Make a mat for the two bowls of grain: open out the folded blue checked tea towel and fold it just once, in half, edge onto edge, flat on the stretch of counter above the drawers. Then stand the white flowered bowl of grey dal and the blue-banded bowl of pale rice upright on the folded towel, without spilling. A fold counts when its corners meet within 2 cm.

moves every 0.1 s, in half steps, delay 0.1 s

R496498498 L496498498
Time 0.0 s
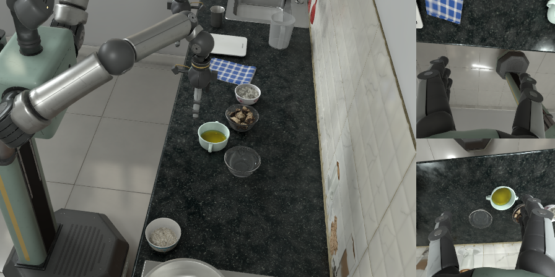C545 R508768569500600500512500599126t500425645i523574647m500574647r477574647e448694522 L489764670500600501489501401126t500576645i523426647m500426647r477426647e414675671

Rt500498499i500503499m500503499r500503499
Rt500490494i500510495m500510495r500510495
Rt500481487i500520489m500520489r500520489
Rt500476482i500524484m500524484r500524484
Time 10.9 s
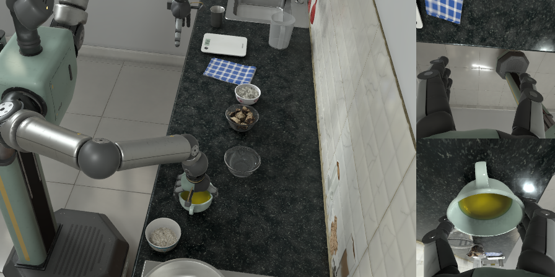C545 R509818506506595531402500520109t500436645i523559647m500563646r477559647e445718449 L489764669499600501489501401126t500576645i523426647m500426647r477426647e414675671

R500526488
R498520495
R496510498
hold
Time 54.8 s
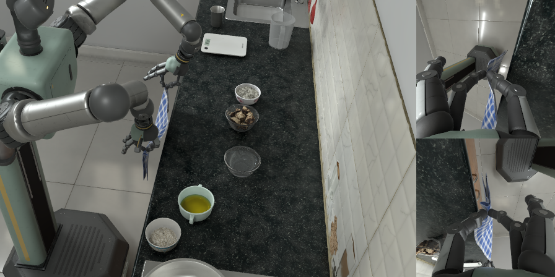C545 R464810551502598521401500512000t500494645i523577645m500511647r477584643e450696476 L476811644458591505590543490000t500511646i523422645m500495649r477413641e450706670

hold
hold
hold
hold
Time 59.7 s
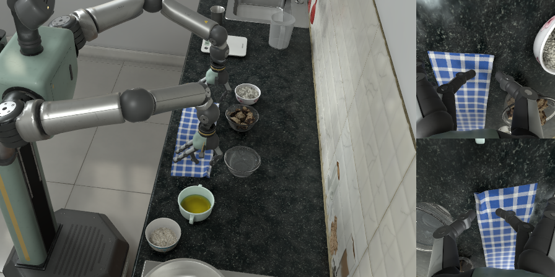C545 R516822549501600500401501512038t500471645i523603629m500527647r477602629e462721505 L528824644500600500599500489038t500529645i523398629m500473647r477401632e461726664

R488458480505502498500t500498500m500502500 L485472482502486501500t500502500m500499500
R490462476507502499500t500495500m500504500 L485478478500484500500t500504500m500496500
R490466472509502500500t500498500m500501500 L482480474500482500500t500501500m500499500
R490468469510502499500t500495500m500504500 L481484476500482500500t500504500m500495500
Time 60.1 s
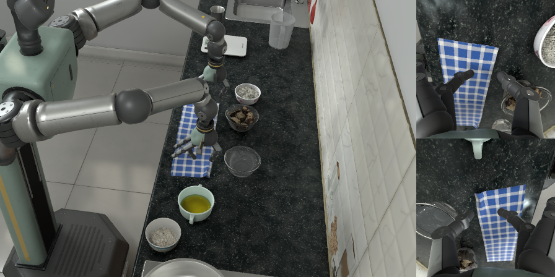C545 R515813545501600505401501513045t500468645i523603629m500531647r477602629e460715496 L525818640500600500600500500044t500532645i523398629m500470647r477401632e459723666

R489472466508504498500t500498500m500502500 L481486476500482500500t500502500m500499500
R490476460507504499500t500495500m500505500 L482486474500480500500t500505500m500496500
R491482454509502500500t500498500m500502500 L482486474499480502500t500502500m500499500e505492491
R492490443510502499500t500495500m500505500 L483488472499480502500t500504500m500496500e506490489
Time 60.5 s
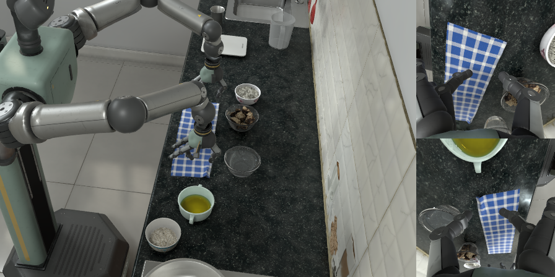C545 R513807538503599511401501516052t500464645i523603629m500534647r477602629e458711483 L521815635500600500599500514050t500535645i523398629m500467647r477401632e458723667

R493496439510502499500t500498500m500502500 L484490471500480500500t500501500m500498500e506492489
R492498436510502499500t500495500m500505500 L483494468500480500500t500505500m500495500e507490488
R493498434510502499500t500498500m500502500 L483496468500478500500t500502500m500498500e508488486
R493498434512502500500t500495500m500504500 L483496468500476500500t500505500m500496500e510496485
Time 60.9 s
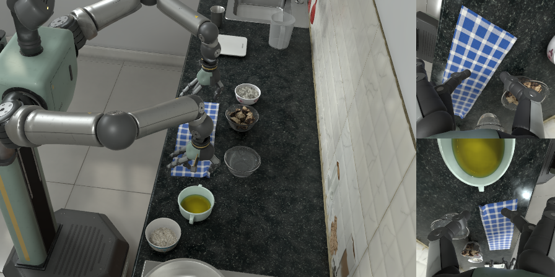C545 R512806525504598519402501517059t500461645i523603629m500538647r477602629e454711468 L518814628500600500596500530056t500538645i523398629m500464647r477401632e458720666

R493498434512502500500t500498500m500501500 L484500466500476500500t500502500m500499500e509500487
R493498434510504499500t500495500m500505500 L486502467500476500500t500505500m500496500
R492498436510504499500t500498500m500502500 L487502465500476500500t500502500m500498500
R492500443508502498500t500495500m500505500 L487502465500476500500t500505500m500495500
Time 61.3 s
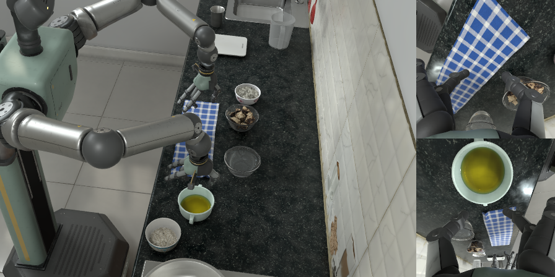C545 R511806512505597526402500519064t500458645i523603629m500540647r477602629e447713454 L516814622500600500589500545061t500540645i523398629m500462647r477401632e459719664

R494500453507500499500t500493500m500507500 L485502465499476502500t500502500m500498500
R496498475t500490500m500510500 L486502467499476502500t500504500m500495500e513498480
Rt500491500m500509500 L485504469500474500500t500502500m500498500e512490479
L486502467500474500500t500505500m500495500e512492479
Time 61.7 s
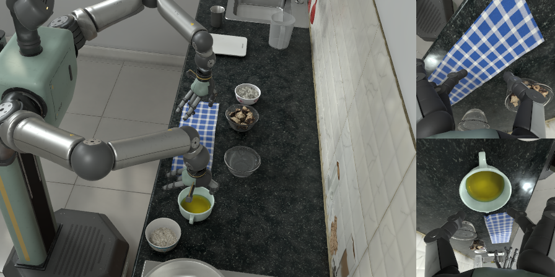C545 R510806503506595531402500520081t500450645i523603629m500549647r477602629e442714446 L513815614500600500578500562070t500544645i523398629m500457647r477401632e461720662

L486502467500476500500t500502500m500498500e511498481
Re503496506 L486502467500476500500t500505500m500496500e512506482
L489502471500478500500t500507500m500493500
L493500484t500510500m500490500
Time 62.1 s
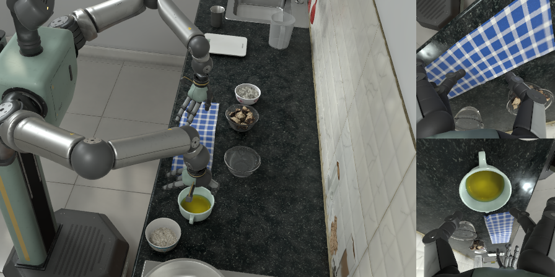C545 R510806503506595530402500520089t500446645i523603629m500553647r477602629e442714446 L511816607500600500565500576077t500548645i523398629m500454647r477401632e463719658

R497500501 Lt500512500m500489500
Lt500510500m500491500
hold
hold
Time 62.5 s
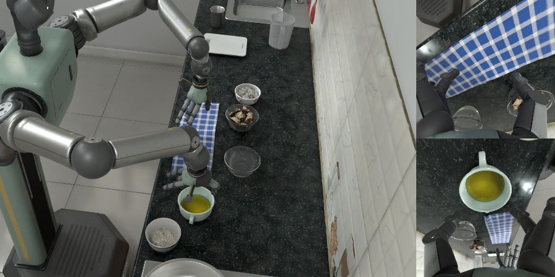C545 R510806503506595530402500520089t500446645i523603629m500553647r477602629e442714446 L510816606500600500563500578100t500559645i523398629m500442647r477401632e464719657

L498498499
hold
R499498502 L499498502
hold
R497498501
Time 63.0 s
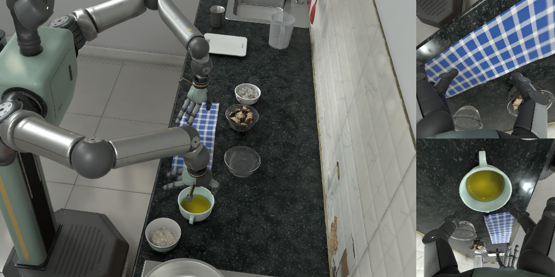C545 R510806503506595530402500520089t500446645i523603629m500553647r477602629e442714446 L510816606500600500563500578103t500561645i523398629m500440647r477401632e464719657

hold
hold
Rt500496500m500504500
Rt500482498m500517498
Rt500469492m500534492
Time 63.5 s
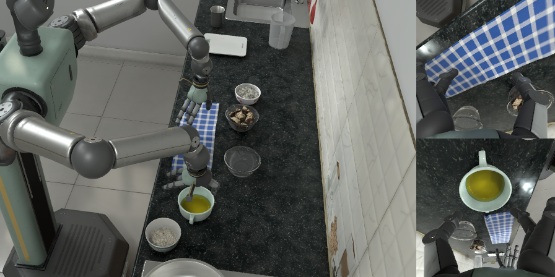C545 R510806503506595530402500520093t500444645i523603629m500555647r477602629e442714446 L510816606500600500563500578103t500561645i523398629m500440647r477401632e464719658

Rt500460483m500538486r500500499
Rt500467482m500533483
Rt500477486
Rt500488491
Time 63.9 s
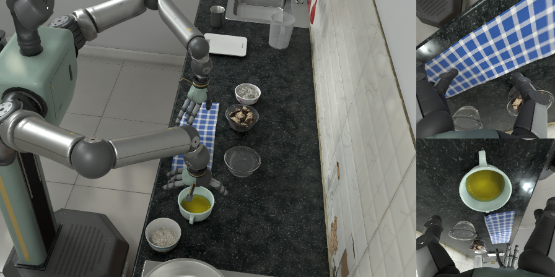C545 R510806503506595530402500520126t500408633i523603629m500596633r477602629e442714446 L510816606500600500563500578103t500561645i523398629m500440647r477401632e464719658

Rt500491493
Rt500494495
Rt500497497 Lt500501500m500499500
L496510498t500504500m500497500
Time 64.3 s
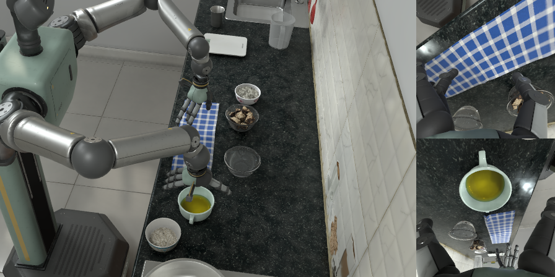C545 R510806503506595530402500520126t500398626i523603629m500601629r477602629e442714446 L510816606500600500563500578103t500561645i523398629m500440647r477401632e464719658

L496524500500502500500t500501500m500499500
L497532501500504500500t500504500m500496500
L497532501t500501500m500499500
L497534501500504500500t500504500m500496500
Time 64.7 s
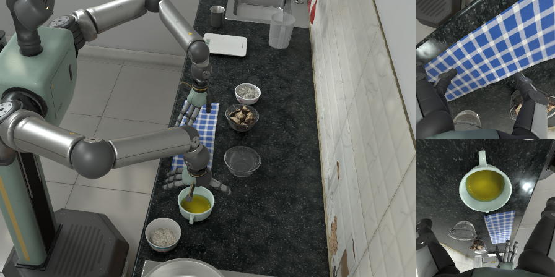C545 R510806503506595530402500520126t500398625i523603629m500601629r477602629e442714446 L510822606500600500564500577110t500564645i523398629m500437647r477401632e465722657

L497534501500504500500t500502500m500499500
L496534498498504499500t500504500m500496500
L496532498t500505500m500495500
L497532501
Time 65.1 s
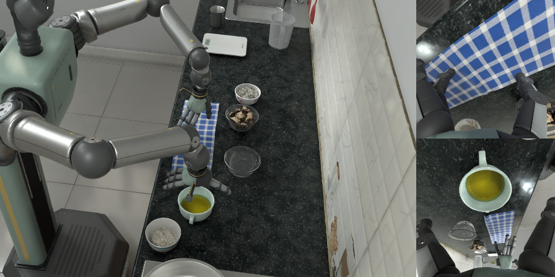C545 R510806503506595530402500520126t500398625i523603629m500601629r477602629e442714446 L510829606500600500566500575117t500568645i523398629m500434647r477401632e466726657

L498530499
L497520501
hold
L497504501
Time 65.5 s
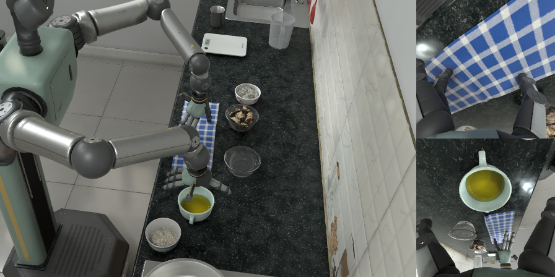C545 R510806503506595530402500520126t500398625i523603629m500601629r477602629e442714446 L510834606500600500566500575124t500572645i523398629m500430647r477401632e466729656

hold
Rt500501501i500498500m500499501r500499501
R497502501t500502501i500499500 L499504518502502501500t500499500e500498500
R497506501t500508506i500496502m500496503r500496503 L504504539503502504500m500500499e496496507
R497508501t500502502i500499500m500498501r500498501 L507504558503502504500e491500516
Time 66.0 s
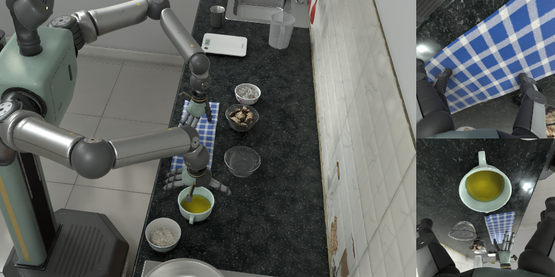C545 R510807503506595530402500520126t500399626i523601630m500600630r477601630e442714446 L510834608500600501567499574126t500572645i523398629m500428646r477401632e466729656

R497506501t500503504i500495503m500495503r500495503 L507504570503504504500m500502500e489496517
R497506501t500503503i500494503m500495502r500495502 L508502577503504506500e489496517
R497506501t500505504i500494503m500495503r500495503 L508502577503504506500m500502501
R500506500t500506505i500495503m500495503r500495503 L509504576504504505500
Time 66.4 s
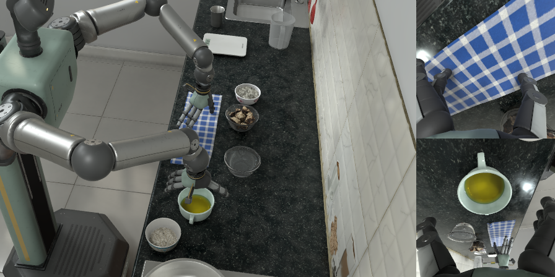C545 R509809503506595530402500520126t500403630i523594633m500594633r477595633e442715446 L513834622497600503569500572125t500572645i523398629m500429646r477401632e464727660

R497508501t500507505i500497502 L508504577504502505500
R497508501t500519511i500490506m500490506r500490506 L508502577503504506500m500502502
R497508501t500501501i500498501m500499500r500499500 L508502577504504505500t500500501m500503502
R498510499t500501501i500497503m500498502r500497502 L510504576504506505500
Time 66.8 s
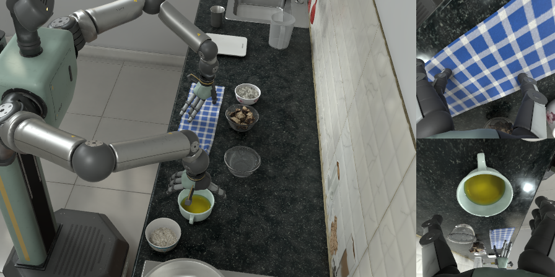C545 R509811503506595530402500520126t500414638i523587638m500588638r477588637e443716446 L515834638494600507571500570126t500572645i523398629m500428646r477401632e461728664

R497512501t500499501i500498503m500497503r500497503 L511504572506510506500
R497514501t500502502i500497503m500496503r500497503 L512504573508516507500
R498516499t500504502i500496502m500495503r500496503 L515504572507518504500
R498522499t500508504i500494503m500495503r500496502 L519504570509522505500
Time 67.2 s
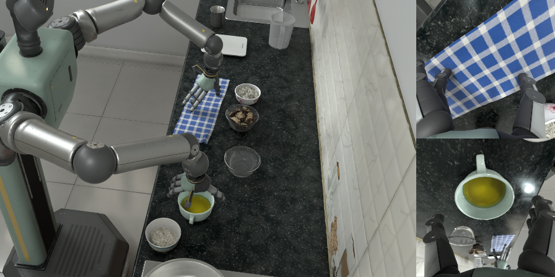C545 R509813503506595530402500520126t500413638i523586640m500586640r477586639e443718446 L518834651492599510576500565126t500573645i523398629m500428646r477401632e461728664

R497528501t500502501i500498501m500499500r500498501 L518506567509526505500
R497532501t500499500 L522506564509530505500t500501500m500504502e515522481
R499530502t500508504i500495502m500495502r500494503 L523506563511532504500e516528479
R499528502t500500501i500498501m500499501r500499501 L524506561511534504500m500505502e517526477
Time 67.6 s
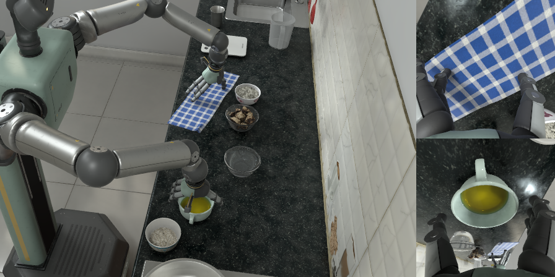C545 R509819503506595530402500520126t500417640i523582642m500583641r477583641e444721446 L523834666491598517587499549126t500572645i523398629m500427646r477401632e463730661

R497526501t500502502i500497502m500498502r500496503 L524506561511536504500e516526479
R498516499m500499501 L526506557511536501500m500506502e511526483
Rt500512505i500497502m500496502r500495502 L526506556511536501500t500501500m500506502e513528484
Rt500501500i500500501m500498501r500499500 L526506556512536500500e508532489
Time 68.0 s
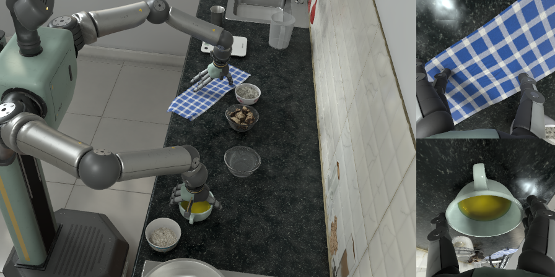C545 R509825503506595530402500520126t500419642i523579644m500580643r477579644e445724447 L530834679494596527597500522126t500573645i523398629m500427646r477401632e466734658

R499496502 L528506552512536500500e505530491
L527506551512536500500e505526491
Rr500501500 L530504546510536499500e501524494
Re503496504 L530506549509534496500m500505502e503524499
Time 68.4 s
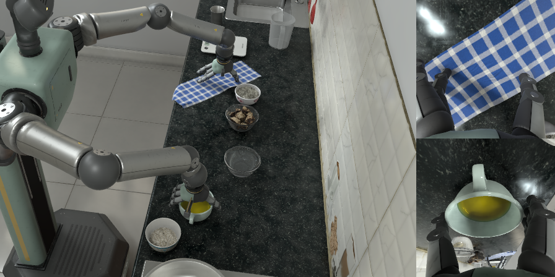C545 R509825503506595530402500520126t500420642i523579644m500579643r477579644e445724447 L536834690501594535600500496126t500575645i523398629m500428647r477401632e467739656

R497500501 L532506545509536496500e498526499
L530506544509536496500t500499500e500524500
L531506540509536496500m500504502e497520501
L533506539509536496500t500500499e497522496
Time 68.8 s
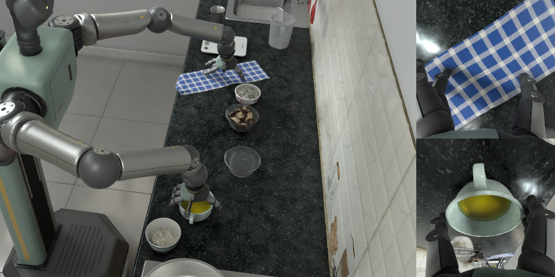C545 R509825503506595530402500520126t500419642i523579644m500579643r477579644e445724447 L544834699512591540596500471126t500574645i523398629m500428647r477401632e467743656

L534506537507536495500t500501500m500503502
L536506534506536494500
L538506530506536494500
L539506521506534494500t500501500m500504502
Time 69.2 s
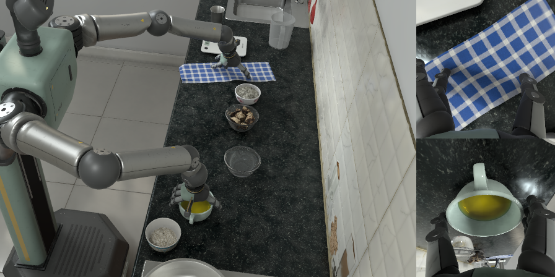C545 R509825503506595530402500520126t500419642i523579644m500579643r477579644e445724447 L552834707524589540585501447126t500575645i523398629m500426647r477401632e467746656

L536506513505530496500e511556458
L525506505502520496500e507552463
Le503528481
hold
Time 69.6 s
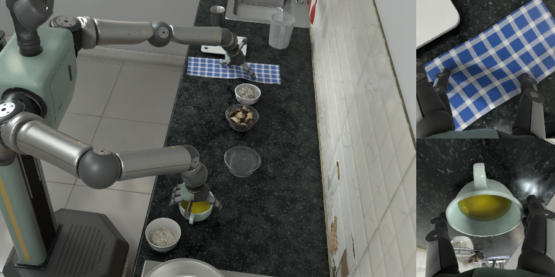C545 R509825503506595530402500520126t500419642i523579644m500579643r477579644e445724447 L560834710533587537574501433126t500576645i523398629m500426647r477401632e469754649

hold
Rt500501501i500495502m500501500r500499501 L493488496499502497500e499486511
Rt500505503i500491503m500498502r500495503 L492470493r500495496e495468525
Rt500508503i500489502m500494503r500492503 L488454484498500499500m500501500r500496496e483452552
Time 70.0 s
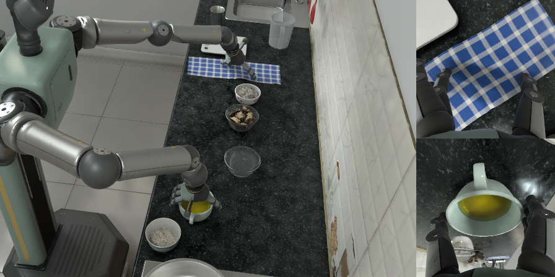C545 R509825503506595530402500520126t500420642i523577645m500579643r477579644e445724447 L560833709534586537573500432126t500576645i523398629m500429648r477401632e468753650

Rt500511502i500488501m500490503r500489502 L487442470m500498499e475444562
Rt500510501i500489500m500489502r500489501 L489430450m500497498r500499499
Rt500505500i500490500m500490501r500489500 L490428431501502498500m500497499
Rt500502500i500496500m500490500r500490500 L496438416502508496500
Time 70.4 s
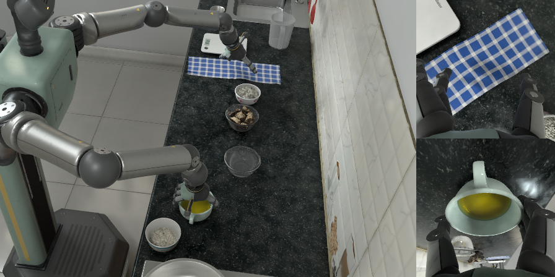C545 R509825503506595530402500520119t500431645i523562647m500568647r477566647e445724447 L558821702534586537573500432126t500576645i523398629m500428647r477397629e463741663

Rt500504500i500496500m500490500r500496500 L500456409506514494500
Rt500505500m500496500r500496500 L504474402508518489500
Rt500503501i500498500m500500501r500499500 L505484395510524485500
Rt500511504i500495501m500495502r500495501 L505490395513528484500
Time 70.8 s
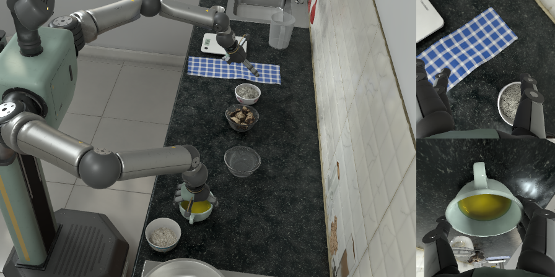C545 R509825503506595530402500520112t500432645i523559647m500562646r477559647e445724447 L559812682544582537565499424126t500576645i523398629m500426647r477397629e457734670

Rt500519504i500490501m500489502r500491501 L506492398513526484500
Rt500521504m500488502r500490501 L505494412509522487500
Rt500522503i500486501m500485502r500487501 L504496434506518489500
Rr500486501 L502496462504512493500
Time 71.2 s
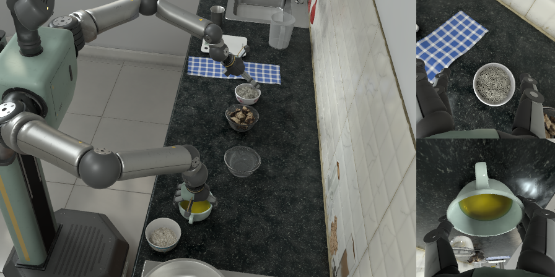C545 R509825503506595530402500520110t500435646i523559647m500563647r477559647e445724447 L561811662559573534550500414126t500576645i523398629m500426647r477397629e456734672

Rt500519503m500484502 L499498486
Ri500486501
hold
hold
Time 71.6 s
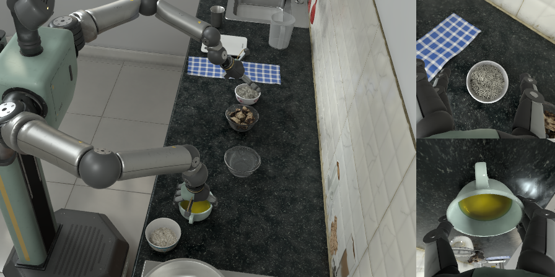C545 R509825503506595530402500520110t500435645i523558647m500562647r477559647e445724447 L562811659561572533547500412126t500576645i523398629m500426647r477397629e456734672

Li500502502r500502502
Li500509507r500509507
Li500519513r500519513
Li500524515r500524515
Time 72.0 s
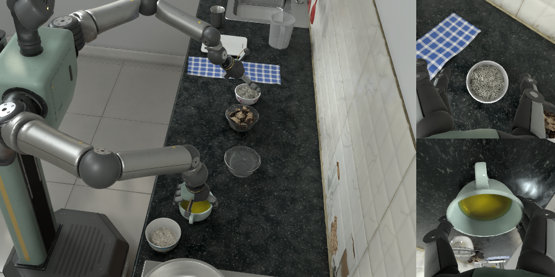C545 R509825503506595530402500520110t500435645i523558647m500562647r477559647e445724447 L562811659561572533547500412126t500576645i523402633m500426647r477402633e456734672

Li500520511r500520511
hold
hold
hold
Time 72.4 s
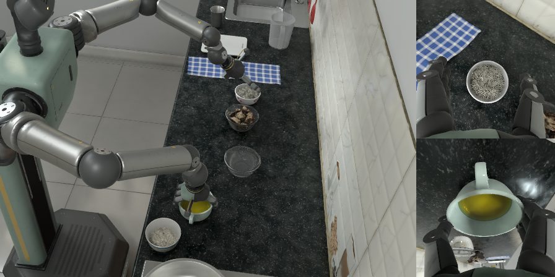C545 R509825503506595530402500520110t500435645i523558647m500562647r477559647e445724447 L562811659561572533547500412126t500576645i523424646m500426647r477424646e456734672

R498496499 L498498499499498502500
R498484499 L499504497493494512500
R498468499 L503510495486488522500
R498458504 L503512495483486527500
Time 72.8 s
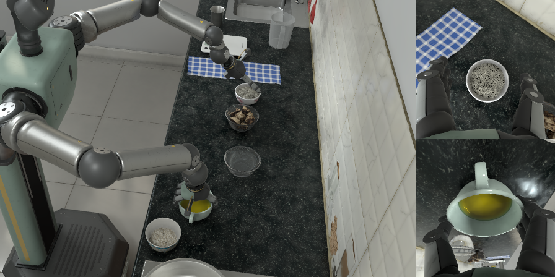C545 R509823503506595530402500520110t500435645i523558647m500562647r477559647e445723447 L562812658556577532550500413126t500576645i523425646m500426647r477425647e457734670

R498458512 L501514494483486527500
R495466529 L501514494484486525500
R495476547 L500518496486488522500
R496484566e524492536 L499524497490492515500
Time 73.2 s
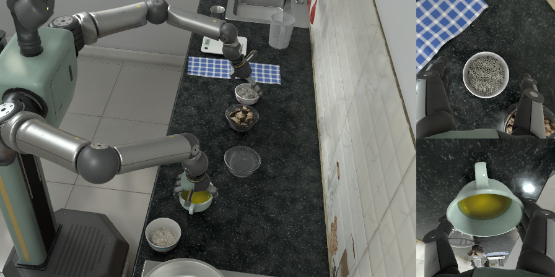C545 R509816506506595530402500520110t500435645i523558647m500562647r477559647e444719447 L563816657538588527558500419126t500576645i523425646m500426647r477425647e465735659

R495490579e530496546 L498530499492494510500
R493494587e531500551 L496534498
R491494591e530502553 L496538498499500502500t500497500i500503500m500502500r500502500
R492494589e530504558 L496534500t500496502i500503501r500502501
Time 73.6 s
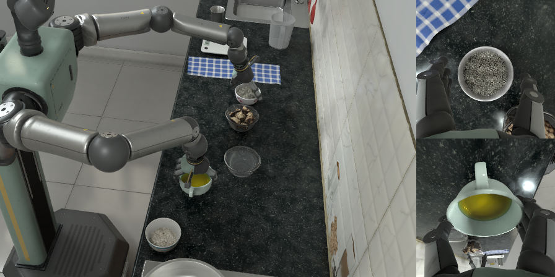C545 R509814525506595530402500520110t500435645i523558647m500562647r477559647e450718456 L563824657529593523562500422126t500576645i523426646m500426647r477426647e470738650

R494494586 L496528500t500489504i500506502m500505502r500505502
R494494586 L496516500t500499500i500501500m500499500r500499500
R496492587501500498500 L496504498t500501499i500499499m500500499r500500499
R495494584 Lt500505498i500498499m500499499
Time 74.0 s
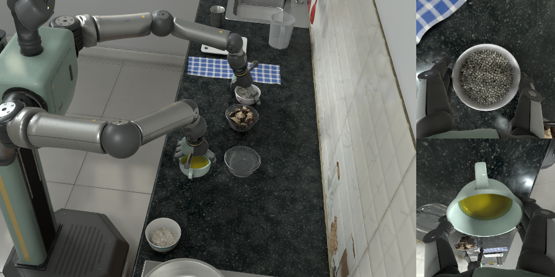C545 R508813542506595530402500520110t500435645i523558647m500562647r477559647e456719468 L563829657529593523562500421123t500570647i523430648m500429648r477429648e470742649

R499494581 Lt500503499
R507498575
R514498569
R522500567
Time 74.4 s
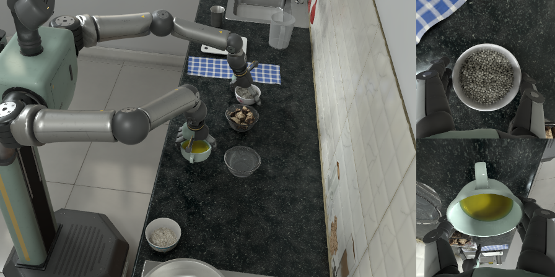C545 R509813562506595530402500520110t500435645i523558647m500562647r477559647e460720482 L563829657529593523562500421126t500574645i523428647m500428647r477428647e470742649

R528500561e508506582
R533502557e505512583
R539500553e501520585
R540504552
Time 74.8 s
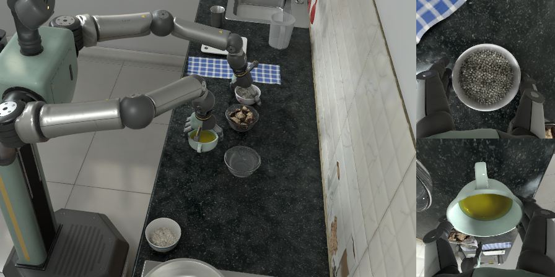C545 R516814576506595530402500520110t500435645i523558647m500562647r477559647e462722499 L563829657529593523562500421126t500574645i523428647m500428647r477428647e470742649

R538506548
R528514536
R518524521
R510528508
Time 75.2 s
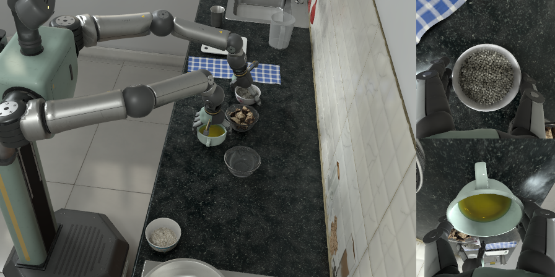C545 R524817586505595530402499520110t500435645i523558647m500562647r477559647e461728517 L563829657529593523562500421126t500574645i523428647m500428647r477428647e470742649

R504530502
R499526497
R496520498
R496510498
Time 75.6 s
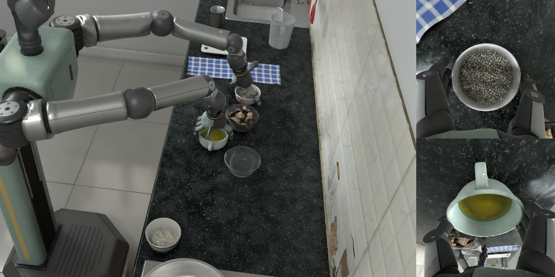C545 R526823587506595530402500520110t500435645i523558647m500562647r477559647e460734522 L563829657529593523562500421126t500574645i523428647m500428647r477428647e470742649

R495502497
hold
hold
hold
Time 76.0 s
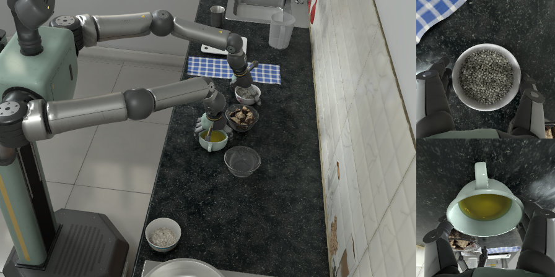C545 R526825587506595530402500520110t500435645i523558647m500562647r477559647e460735522 L563829657529593523562500421126t500574645i523428647m500428647r477428647e470742649

hold
L495496497
L494496494
hold
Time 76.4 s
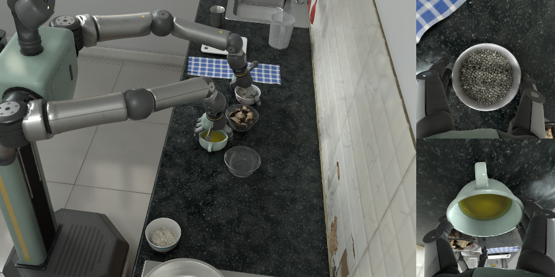C545 R526825587506595530402500520110t500435645i523558647m500562647r477559647e460735522 L563829657529593523562500421126t500574645i523428647m500428647r477428647e470742649

hold
hold
R496498498t500510502i500493501m500492501r500493501 Lt500497500i500504500m500503500r500504500
Rt500501500i500500501m500500501r500500501 Lt500493500i500507500m500507500r500507500
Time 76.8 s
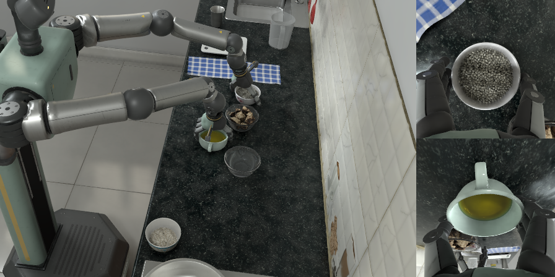C545 R526825587506595530402500520110t500435645i523558647m500562647r477559647e460735522 L563829657529593523562500421126t500574645i523428647m500428647r477428647e470742649

Rt500499500i500501500m500501500r500501500 Lt500491500i500510500m500509500r500510500
Lt500490500i500510500m500510500r500510500
Rt500500501i500501500m500500501r500501500 Lt500491500i500511500m500510500r500510500
Rt500500501m500501500 Lt500493500i500510500m500511500r500510500
